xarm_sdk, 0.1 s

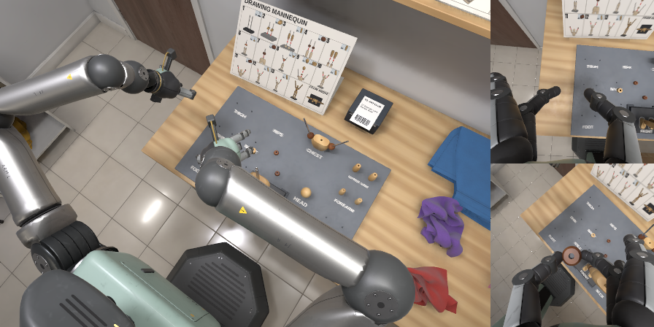R 471 103 325, 31 40 -86, 78 -62 -1, 26, tips 0 -23 144, 23 83 143, 0 20 146, -23 78 145. L 595 338 265, 50 0 -87, -1 -100 0, 36, tips 0 28 145, 23 -100 131, 0 -26 147, -23 -102 129. Base. Camera 304 -163 1049, 22 25 -94, 55 -83 -9
right.set_servo_cartesian([470.6, 102.6, 325.2, -179.3, -30.6, 51.2])
right.set_gripper_position(174)
right.move_thumb(0.0, -23.1, 144.5)
right.move_index(23.0, 83.5, 142.7)
right.move_middle(0.0, 20.4, 146.3)
right.move_ring(-23.0, 77.7, 144.9)
left.set_servo_cartesian([594.6, 338.3, 264.8, 180.0, -29.9, -0.4])
left.set_gripper_position(246)
left.move_thumb(0.0, 28.0, 144.7)
left.move_index(23.0, -100.1, 131.4)
left.move_middle(0.0, -26.1, 146.5)
left.move_ring(-23.0, -102.3, 129.3)
base.move(0.0, 0.0, 0.0)

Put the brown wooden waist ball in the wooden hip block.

right.set_servo_cartesian([473.7, 60.2, 356.3, -179.4, -30.6, 53.5])
right.set_gripper_position(75)
right.move_thumb(0.0, -17.1, 142.9)
right.move_index(23.0, 80.0, 144.2)
right.move_middle(0.0, 11.4, 143.7)
right.move_ring(-23.0, 77.2, 145.3)
left.set_servo_cartesian([594.8, 337.9, 264.8, 180.0, -29.9, -0.4])
left.set_gripper_position(244)
left.move_thumb(0.0, 27.9, 144.6)
left.move_index(23.0, -103.5, 128.1)
left.move_middle(0.0, -25.9, 146.5)
left.move_ring(-23.0, -102.3, 129.4)
base.move(0.2, 0.0, 0.0)
